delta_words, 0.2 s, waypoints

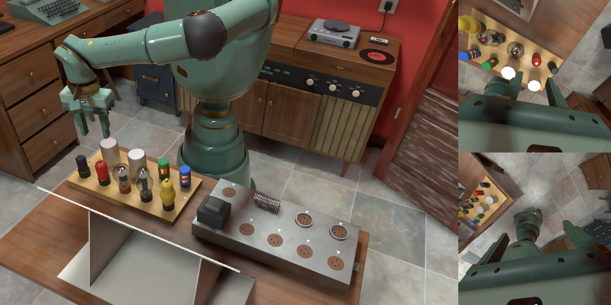R -433 303 1073, 0 100 0, -65 0 76, 110. L -310 586 732, 1 100 0, -99 1 15, 47. Base. Camera 768, 4 66 75, 100 -6 0

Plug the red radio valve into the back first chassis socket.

R away 1 L down 40 ccw 10 B500500500
